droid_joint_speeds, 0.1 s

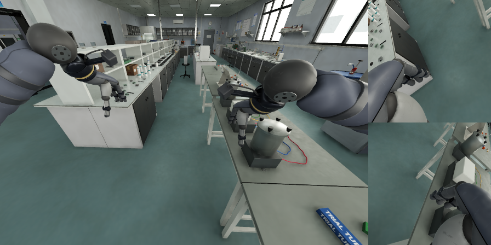R joints 105 47 -74 121 77 -97 72, 479 -150 404, 0 0 -100, 100 0 0, 96, tips 15 -12 123, 21 106 124, 4 106 125, -13 107 122, -28 104 102. L joints 100 57 -63 104 77 -98 43, 535 283 457, 0 0 -100, -100 0 0, 96, tips 15 12 123, 21 -106 124, 4 -106 125, -13 -107 122, -28 -104 102. Torso joints 736. Base. Head 4 35. Camera 142 6 665, 82 5 -57, 6 -100 0

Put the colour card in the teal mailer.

[-0.03, -0.01, -0.02, -0.05, -0.03, 0.03, -0.04, 0.00, 0.000, 0.000, 0.000, 0.000, 0.000, 0.000, 0.000, 0.000, 0.000, 0.000, 0.000, 0.000, 0.000, 0.000, 0.000, -0.01, -0.04, -0.02, -0.06, -0.03, 0.02, -0.02, 0.00, 0.000, 0.000, 0.000, 0.000, 0.000, 0.000, 0.000, 0.000, 0.000, 0.000, 0.000, 0.000, 0.000, 0.000, 0.000, 0.000, -0.002, 0.000, -0.02, 0.00, 0.00]
